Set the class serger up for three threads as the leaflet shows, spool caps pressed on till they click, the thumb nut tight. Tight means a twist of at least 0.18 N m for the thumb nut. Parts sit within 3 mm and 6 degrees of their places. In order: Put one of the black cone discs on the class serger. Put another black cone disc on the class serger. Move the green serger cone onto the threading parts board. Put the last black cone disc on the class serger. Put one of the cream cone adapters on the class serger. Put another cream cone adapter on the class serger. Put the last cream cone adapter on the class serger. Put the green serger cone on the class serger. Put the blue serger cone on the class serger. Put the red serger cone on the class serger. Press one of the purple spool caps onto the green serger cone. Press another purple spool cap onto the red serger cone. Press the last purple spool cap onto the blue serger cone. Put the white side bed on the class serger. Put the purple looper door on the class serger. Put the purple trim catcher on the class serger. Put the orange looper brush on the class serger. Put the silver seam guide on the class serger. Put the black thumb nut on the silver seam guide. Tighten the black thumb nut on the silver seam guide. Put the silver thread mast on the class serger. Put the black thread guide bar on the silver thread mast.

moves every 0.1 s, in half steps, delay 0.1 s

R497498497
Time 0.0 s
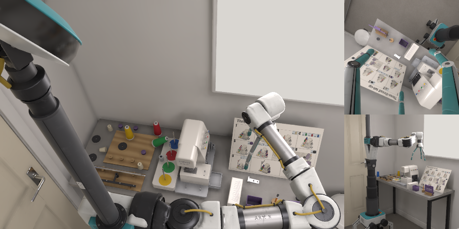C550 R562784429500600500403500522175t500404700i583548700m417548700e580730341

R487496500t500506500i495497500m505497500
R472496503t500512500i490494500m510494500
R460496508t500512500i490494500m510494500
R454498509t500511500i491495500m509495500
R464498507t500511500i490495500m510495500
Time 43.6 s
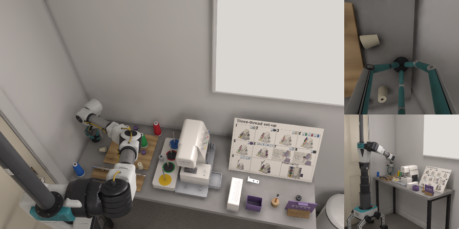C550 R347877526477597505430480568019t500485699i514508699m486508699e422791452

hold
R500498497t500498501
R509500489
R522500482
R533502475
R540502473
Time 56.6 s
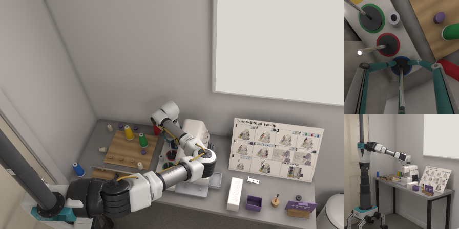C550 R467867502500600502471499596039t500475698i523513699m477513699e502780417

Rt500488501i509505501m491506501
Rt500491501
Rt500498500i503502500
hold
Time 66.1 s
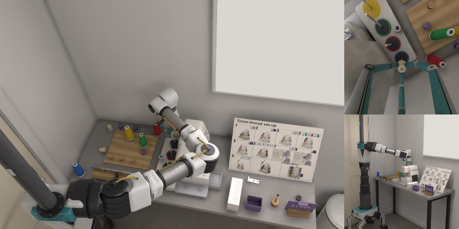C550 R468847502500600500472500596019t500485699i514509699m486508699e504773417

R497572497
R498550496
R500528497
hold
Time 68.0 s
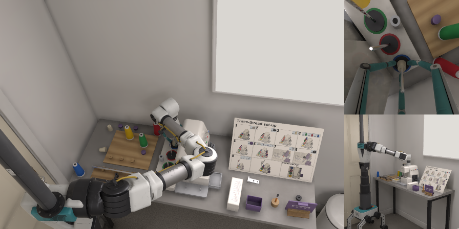C550 R467862502500600501472499596040t500473699i523513700m477513699e503778417

R498408499
R493390499
R483384505
R458398510
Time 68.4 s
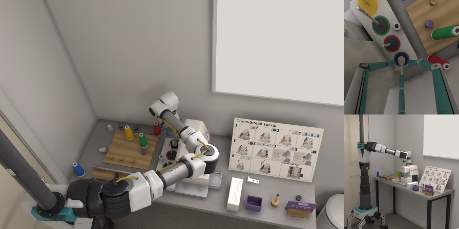C550 R467847502500600501472499596043t500472699i524514700m476514699e504773417

R424422524500502500500
R389448536502504501500e451494566
R365474545502506501500
R353490548504506501500
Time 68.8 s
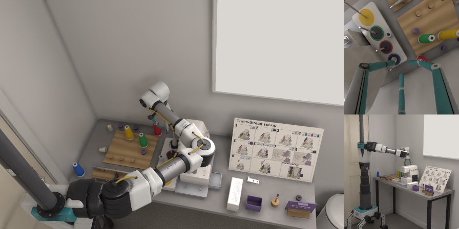C550 R455835507500600502473498596043t500472699i524514700m476514699e500770423

R349504550504506501500
R346512550504508501500
R348518551506508502500
R348524551506508502500e396518568
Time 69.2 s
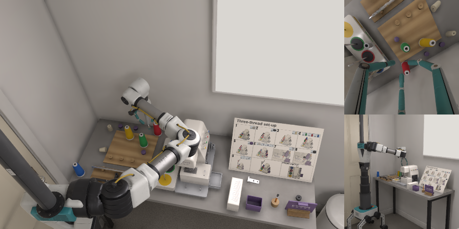C550 R430836515499600503477497597043t500472699i524514700m476514699e486773437

R351530554506508502500e391518561
R353534554506508502500e385516556
R355542555507508501500e379518551
R357548556509508502500e371520545
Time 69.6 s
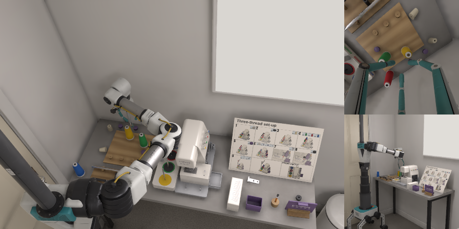C550 R406841525498600506481494598043t500472699i524514700m476514699e468776449

R359554556509508502500e363520538
R364560557507506503500e358516529
R369566556506506502500e347512520
R383568552506504502500e348508513
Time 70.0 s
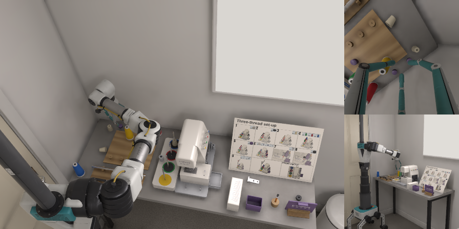C550 R383851535497600509486491599043t500472699i524514700m476514699e445779456

R401564543506504502500
R429556530
R459546518
R482536509
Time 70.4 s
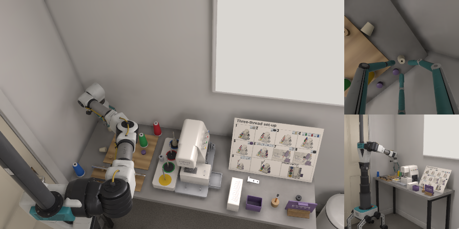C550 R367862542497599510488489599043t500472699i524514700m476514699e421780457

hold
hold
R500500497
hold
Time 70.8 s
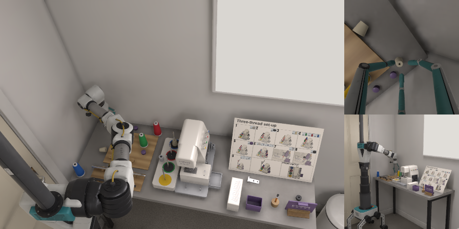C550 R366865543497599511488489599043t500472699i524514700m476514699e415781456

R498498496
hold
hold
R501516493
R502534491501502498500
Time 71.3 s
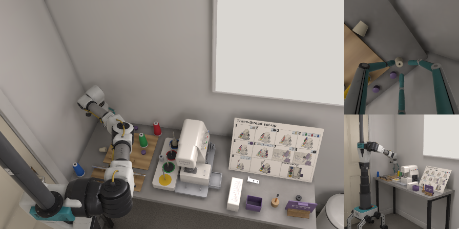C550 R366866543496599511488488599043t500472699i524514700m476514699e416781456

R502548491
R499546494
R498532496
R498516496
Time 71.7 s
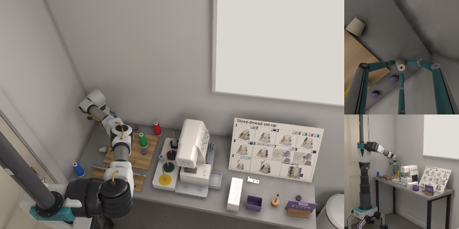C550 R366873542497599512489488599043t500472699i524514700m476514699e414784455

hold
hold
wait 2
Rt500502500i497498500m502498500
Rt500505500i495497500m504497500
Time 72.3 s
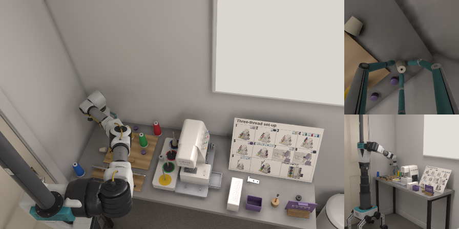C550 R366875542497599512489488599043t500472699i524514700m476514699e412785454

hold
Rt500505500i495497500m504498500
Rt500505500i496497500m504498500
Rt500505500i496497500m504498500
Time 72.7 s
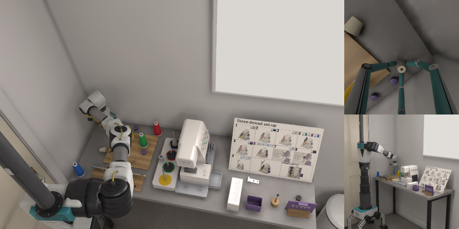C550 R366875542497599512489488599029t500478699i518510700m481511699e412785454

Rt500505500i495497500m504498500
Rt500505500i495498500m504498500
Rt500501499i498499499m502499499
Rt500505498i492495497m508495497
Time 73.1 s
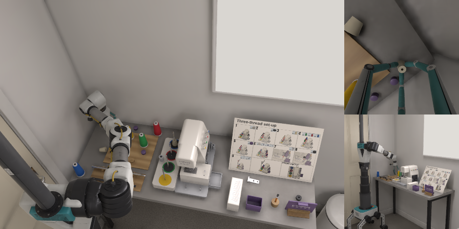C550 R366874542497599512489488599022t500483700i514509700m484509700e412785454

R500498497t500510496i485491493m515491494
Rt500514495i482490492m518490493
Rt500513496i483490493m517491494
hold
